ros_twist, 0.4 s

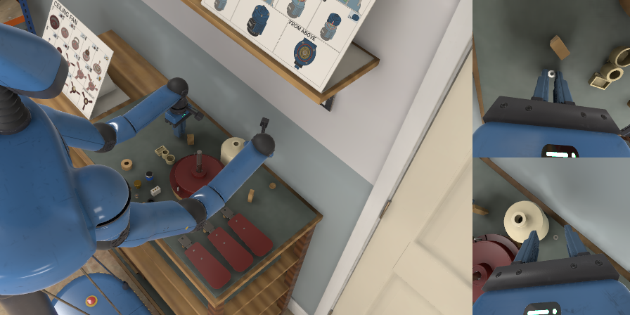R 731 -53 921, 36 43 -83, 76 -65 0, 52. L 629 248 836, 0 0 -100, -99 -17 0, 15. Base. Camera -131 -797 2284, 45 44 -78, 75 -66 6

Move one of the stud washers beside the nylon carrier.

right_twist: {linear: {x: 0.000, y: 0.000, z: 0.000}, angular: {x: 0.00, y: 0.00, z: 0.00}}
right_gripper: {position: 0.052}
left_twist: {linear: {x: -0.089, y: 0.073, z: -0.011}, angular: {x: -0.01, y: 0.01, z: 0.00}}
left_gripper: {position: 0.010}
cmd_vel: {linear: {x: 0.000, y: 0.000}, angular: {z: 0.000}}
